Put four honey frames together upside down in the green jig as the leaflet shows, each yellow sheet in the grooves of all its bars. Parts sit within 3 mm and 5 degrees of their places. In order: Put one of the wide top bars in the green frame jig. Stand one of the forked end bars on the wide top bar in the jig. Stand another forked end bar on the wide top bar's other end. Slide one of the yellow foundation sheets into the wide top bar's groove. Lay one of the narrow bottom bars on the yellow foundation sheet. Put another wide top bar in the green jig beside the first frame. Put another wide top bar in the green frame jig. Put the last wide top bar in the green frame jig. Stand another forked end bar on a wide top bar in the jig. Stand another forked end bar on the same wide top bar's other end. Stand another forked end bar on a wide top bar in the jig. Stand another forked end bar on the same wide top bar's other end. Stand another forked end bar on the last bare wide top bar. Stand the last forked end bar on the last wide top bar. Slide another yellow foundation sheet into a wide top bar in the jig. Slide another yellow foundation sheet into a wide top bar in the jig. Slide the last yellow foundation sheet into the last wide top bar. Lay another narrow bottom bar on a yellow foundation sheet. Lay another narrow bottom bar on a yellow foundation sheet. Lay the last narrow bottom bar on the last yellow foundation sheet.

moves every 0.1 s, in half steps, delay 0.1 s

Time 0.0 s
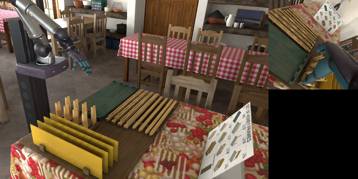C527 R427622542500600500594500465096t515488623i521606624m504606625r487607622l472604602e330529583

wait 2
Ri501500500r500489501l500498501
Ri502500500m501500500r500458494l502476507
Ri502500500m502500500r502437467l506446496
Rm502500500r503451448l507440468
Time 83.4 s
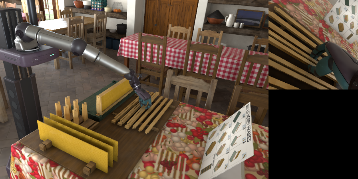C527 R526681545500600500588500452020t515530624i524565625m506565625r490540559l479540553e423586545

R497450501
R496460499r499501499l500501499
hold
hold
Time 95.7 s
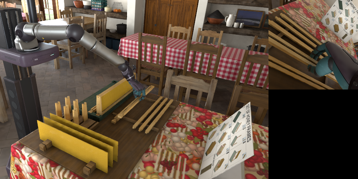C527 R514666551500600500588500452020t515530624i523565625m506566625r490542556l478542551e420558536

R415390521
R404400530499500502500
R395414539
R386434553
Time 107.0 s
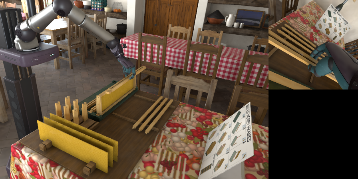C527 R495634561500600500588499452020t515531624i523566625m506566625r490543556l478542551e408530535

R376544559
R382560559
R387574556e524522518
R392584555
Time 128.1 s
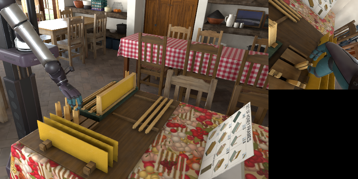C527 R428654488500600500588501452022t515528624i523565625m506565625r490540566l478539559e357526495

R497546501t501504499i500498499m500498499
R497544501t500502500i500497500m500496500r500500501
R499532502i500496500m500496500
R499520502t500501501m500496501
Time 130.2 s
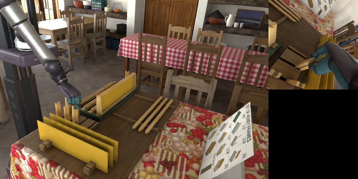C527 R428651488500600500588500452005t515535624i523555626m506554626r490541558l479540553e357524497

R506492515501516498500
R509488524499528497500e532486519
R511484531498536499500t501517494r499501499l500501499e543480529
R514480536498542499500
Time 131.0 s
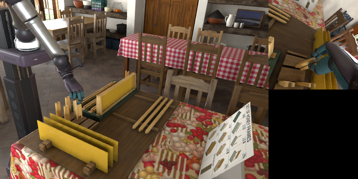C527 R431647495501600499569499427004t515535624i523555626m506554626r490542556l478542551e368519505

R514482542497548501500
R514484542497548501500
R513488544498548499500
R513490544498548499500e547510524
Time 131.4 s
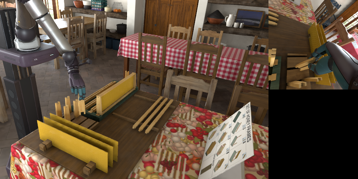C527 R434644501501600498546498411004t515535624i523555626m506554626r490542556l478542551e377516512

R513494544498548499500
R512496546499548502500
R512500546499548502500
R512500546499548502500
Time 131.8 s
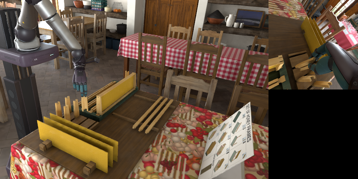C527 R436643508500600497521497402004t515535624i523555626m506554626r490542556l478542551e385518516

R512502546497548501500
R512504546497548501500
R510506545497546501500
R510508545497546501500
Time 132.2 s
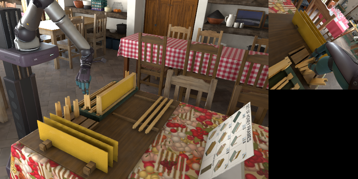C527 R439644516499600496494496400004t515535624i523555626m506554626r490542556l478542551e393522520

R507512542497546501500
R507520538500544500500
R503530530500540500500
R502538520500528500500
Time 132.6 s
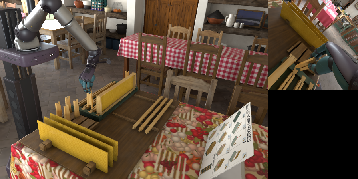C527 R441646523497600496466495406004t515535624i523555626m506554626r490542556l478542551e401530523

R499538510
R499528504
hold
hold
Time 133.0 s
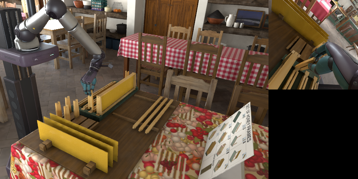C527 R441652525496600496457494410004t515535624i523555626m506554626r490542556l478542551e405534524

R496500499
hold
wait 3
R496498499t500517494m500492496r500501500
hold
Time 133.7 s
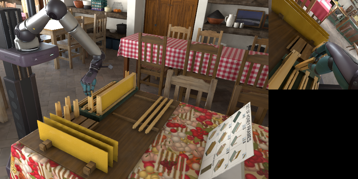C527 R441652525496600496457495410004t515535624i523555626m506554626r490542556l478542551e405534524

hold
R496502499
R496506499
R496510499
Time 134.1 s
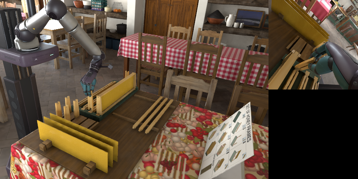C527 R441652525496600496457495410004t515535624i523555626m506554626r490543556l478542551e405535523

R497510501
R501508504
R501504509
R503502511
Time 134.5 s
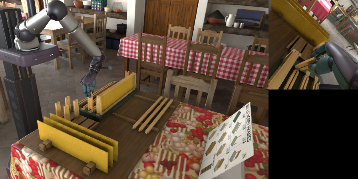C527 R441654526496600496457495410004t515535624i523555626m506554626r490543556l478542551e406536524

R505500512
R505502510
R502504507
R499508502
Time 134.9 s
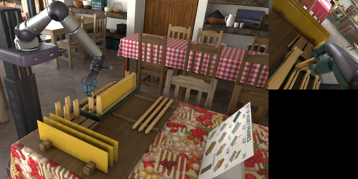C527 R442654527496600496457495410004t515535624i523555626m506554626r490543556l478542551e407536524

R496512499
R495512496500502500500
R494512494
R496510494
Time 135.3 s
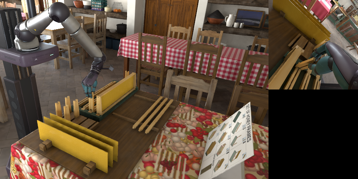C527 R442656527496600496457494410004t515535624i523555626m506554626r490543556l478542551e407538525

R495510496500500500500
hold
R498504499
hold
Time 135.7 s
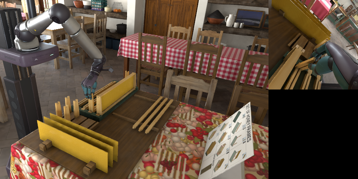C527 R441658527496600496457494410004t515535624i523555626m506554626r490543556l478542551e408539524

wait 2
R496500499t500510497i500495498m500495497
Rt500502500i500499500m500499500
R498498499t500498500i500502500m500502500
R498494499t500497500i500504500m500504500
R498476499t500493499i500509499m500510499r500499501l500499501
R498456499t500491500i500510500m500511500r500500503
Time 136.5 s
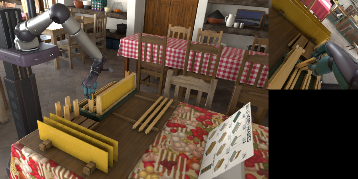C527 R442657527496600496457494410014t515531624i523560625m507560626r490543556l478541551e408538524

R496432499500498500500t500496500i500507500m500507500r500499504l500499504
R494424498500494500500r500498507
R486432491503480499500l501499506
R478454484503468499500r500499505
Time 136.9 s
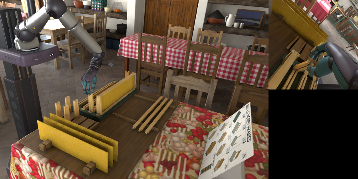C527 R441648527496600495458494409025t515527624i523567625m507567626r490541562l478540555e404532524

R469472477503458499500r500500502l501499504e451454482
R466482474503454499500r500500501
R464484474503452499500r500500501
R464484474503452499500
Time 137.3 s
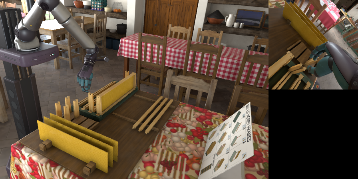C527 R437642523498600497483496401025t515527624i523567625m507567626r490540566l479539559e394522522

R466486476503452499500
R468490477503452499500
R469492477503452499500
R473494479503452499500
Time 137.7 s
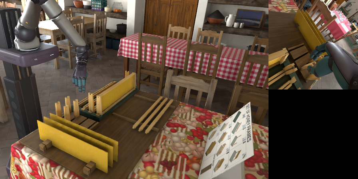C527 R432641519499600498510498401025t515527624i523567625m507567626r490540566l479539560e386516520

R475498481503452499500
R478502484500452500500
R479504487500452500500
R483506488500452500500
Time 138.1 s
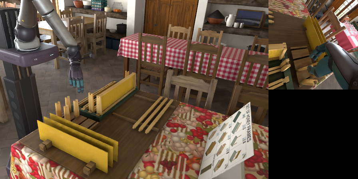C527 R429641516500600498534498406025t515527624i523567625m507567626r490540566l479539560e381513519

R483508488502452501500e460496474
R483510488502452501500
R485510489503452499500
R485510489503452499500
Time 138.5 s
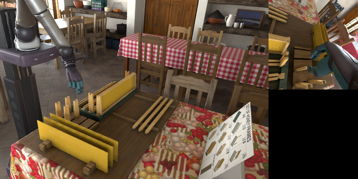C527 R426642514500600499558499418025t515527624i523567625m507567626r490540566l479539560e375512516

R485510489503452499500
R484510491502452501500
R484512491500454500500
R486516491500456500500
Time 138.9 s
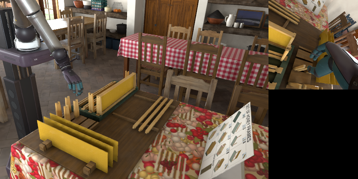C527 R424644513500600500577500437025t515527624i523567625m507567626r490540566l479539560e368513511

R489528494500468500500
R493538496500480500500
R496534499
R498520499501496498500
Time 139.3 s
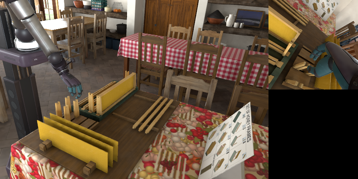C527 R423649512499600500588500452025t515527624i523567625m507567626r490540566l479539560e364519503

hold
hold
R497498501
hold
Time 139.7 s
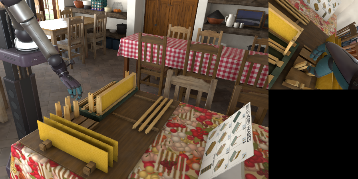C527 R423650511500600500588500452025t515527624i523567625m507567626r490540566l479539560e363520502

hold
hold
R499498502
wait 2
R499512502t500501500i500499500m500499500e504516489
R499528504e509532478
R499542504t500506499i500498500m500497499r500500499l500500499e514548469
R499548504t500501500i501500500m500499500r501500500l501500500e517552468
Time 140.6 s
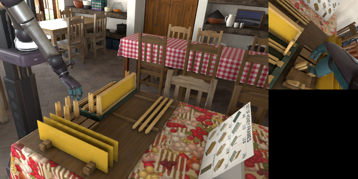C527 R423652512500600500588500452023t515528624i523566625m507566626r490540566l479539560e363522501

R497548501t500505499i500497499m500497499r500500499e514552469
R497544501t500503500i500495500m500496500r500500501l500500501e511548472
R498532499i500496500m500495500e508536482
R497518501t500502501i500496501m500496501e504522489
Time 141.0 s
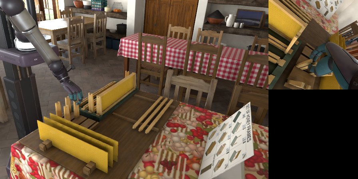C527 R423660512500600500588500452015t515532624i524563625m506563625r490540566l479539559e366530496

R498508499t500503500i500495500m500495500e502510494
R497504501t500504500i500495500m500495500r500500499e501506496
Rt500504500i500494500m500494500e501502498
R499496502t500501500i500499500m500499500
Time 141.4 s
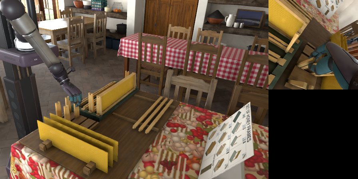C527 R423662512500600500588500452008t515534624i524557626m507557626r490540566l479539560e366533494

R499484502t501507498i499497499m499497498r500500499l500500499
R499470502t501515495i498495497m499495496r500500497l501500497
R499458502t502518493i498492496m499492495e487456521
R497450501r500500497l501501497e486446529
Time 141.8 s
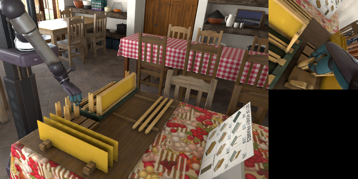C527 R423660512500600500588500452005t515536624i523556625m506556625r490540564l479539558e366529496

R497450501i499491497m500491496r500500497l501500497e486448531
R497456501r500500497l500500498e488452530
R499470502r500500497l500500498e491468520
Re496484511
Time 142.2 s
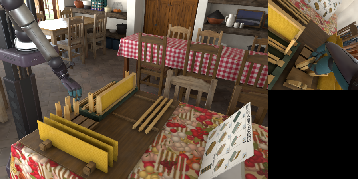C527 R423652512500600500588500452005t515536624i524556625m507556625r490540560l479539555e363521501

Rr500501497l500501498
hold
hold
R506488521500492500500r499501499l500501498
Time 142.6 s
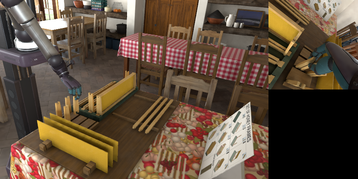C527 R423651512500600500588500452005t515536624i524556625m507556625r490541558l479540553e363521501

R517478544500484500500
R532468578500470500500e526474531
R545466601500460500500r500502499l500501500e536476537
R553470620500454500500e548482539
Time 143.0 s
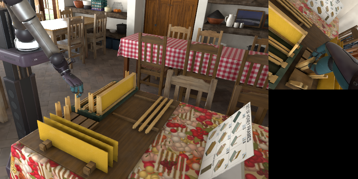C527 R426648519500600500592500461005t515536624i524556625m507556625r490542557l478541551e367517506

R559476629501450498500e558490542
R562486632501450498500e566498542
R564492632501450498500e572506542
R566496633501452498500e576512546
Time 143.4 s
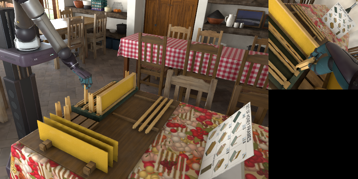C527 R435645537501600500599499484005t515536624i524556625m507556625r490543556l478542551e374516511

R567498631501452498500e575514547
R566498633501450498500
R567498631501450498500
R567498631501450498500
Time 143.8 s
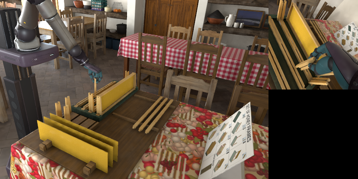C527 R447644561501600500599499515005t515536624i524556625m507556625r490543556l478542551e389518521

R565498630501452496500
R565500630501452496500
R563500630503452497500
R565500630503450499500
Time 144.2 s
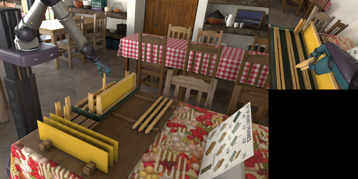C527 R459645582502600501591498542005t515536624i524556625m507556625r490543556l478542551e400521533

R563502630503450499500
R562502632501450498500
R560504633501452498500
R558506632501452498500
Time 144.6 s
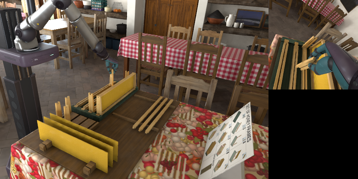C527 R468645601502600502578497563005t515536624i524556625m507556625r490543556l478542551e408525543

R556508632503452499500
R553514622503454499500e549564577
R547518608503460499500
R530528575503472499500
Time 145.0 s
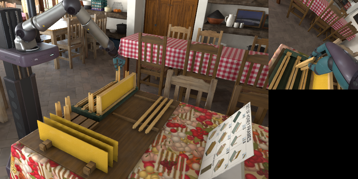C527 R479647624501600503556497583005t515536624i524556625m507556625r490543556l478542551e418535559

R516532541
R504526514
hold
R497504501501500498500
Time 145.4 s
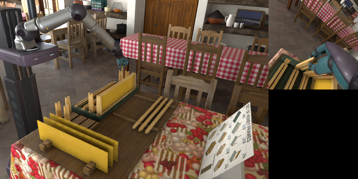C527 R482652632501600504548496588005t515536624i524556625m507556625r490543556l478542551e421541562

hold
hold
R498498499
R498500499
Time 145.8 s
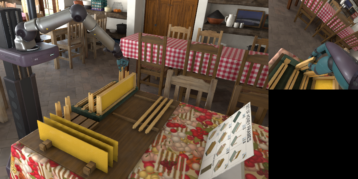C527 R482653632502600504548496588005t515536624i524556625m507556625r490543556l478542551e421542562

R499504497
R497508497501500498500
R495510496
R494508494
R492504491
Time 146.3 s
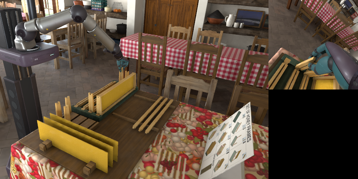C527 R482654632502600504548495588005t515536624i524556625m507556625r490543556l478542551e422544561

R491500489
R490498486t503517494i497491496
R491500489
R494504492
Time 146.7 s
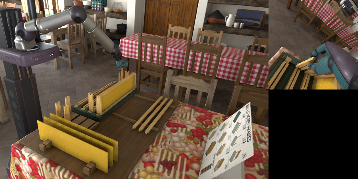C527 R481655631502600504548495588005t515536624i524556625m507556625r490543556l478542551e422543560

R497508497
R499512502
R499512504
R499516504
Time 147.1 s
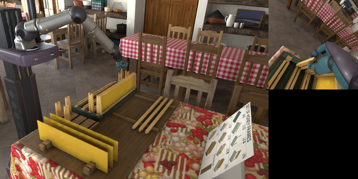C527 R481655630503600504548495588004t516536624i523556625m507555625r490543556l478542551e422544559

R496498499
hold
hold
hold
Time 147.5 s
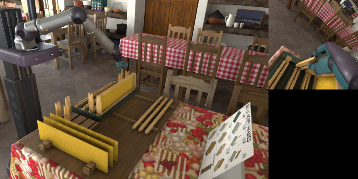C527 R482656630502600504548495588004t516536624i523556625m507555625r490543556l478542551e422545559

hold
hold
R500490506500498500500t500517494i499492497m499493497
R501484511498496499500
R500484513
